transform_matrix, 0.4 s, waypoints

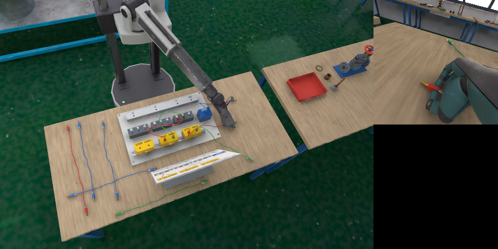R 819 414 799, 6 43 -90, 100 -6 4, 0, tips 19 35 105, 19 58 103, 7 33 73, -8 29 67, -16 31 59. Base. Camera 1343 -265 2276, -37 23 -90, 36 93 9
matrix: 0.040 0.997 0.062 0.819 0.899 -0.063 0.434 0.414 0.437 0.038 -0.899 0.799; gripper: 0.000; thumb: 0.019 0.035 0.105; index: 0.019 0.058 0.103; middle: 0.007 0.033 0.073; ring: -0.008 0.029 0.067; little: -0.016 0.031 0.059
base: 0.000 0.000 0.000

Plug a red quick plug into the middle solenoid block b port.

thumb: 0.019 0.035 0.106; middle: 0.007 0.033 0.074; ring: -0.008 0.029 0.068
